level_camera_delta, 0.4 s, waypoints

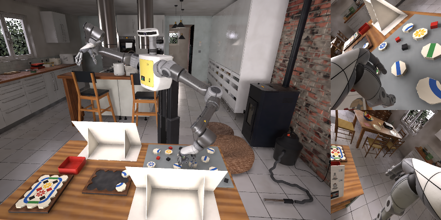R -572 165 1334, 0 100 0, -80 0 -60, 104, tips 9 -10 133, 25 112 135, 7 113 135, -11 113 131. L 126 690 859, -1 100 -1, 99 0 -16, 37, tips 13 -14 134, 16 -87 136, 7 -47 80, -11 -44 71. Base. Camera 1609, 0 37 93, 100 -1 0

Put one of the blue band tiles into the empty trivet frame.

R500500500500500500500 L665511510501509501499t500501500i500500500m500500500r500500500 B500500500
